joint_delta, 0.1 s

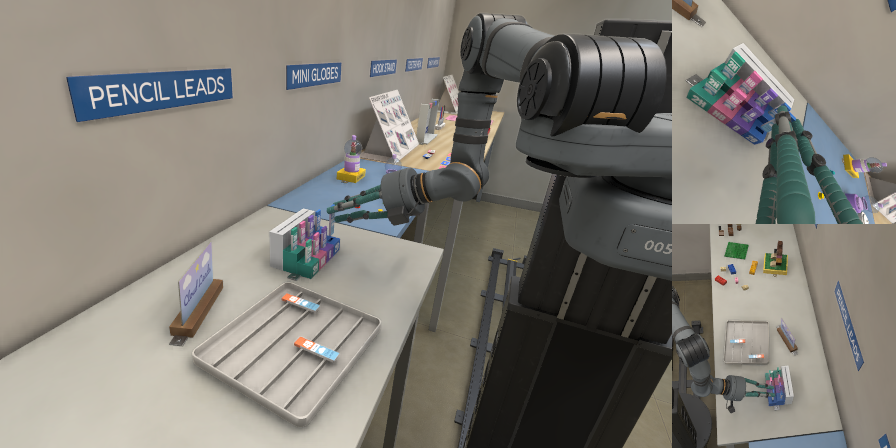R joints 59 96 75 111 -41 -78 -75, -130 -527 933, 0 -89 -45, 2 -45 89, 23. Torso joints 880. Base. Camera 639 -190 1293, -83 -36 -43, -43 90 5

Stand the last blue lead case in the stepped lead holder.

R506497518487500491509495
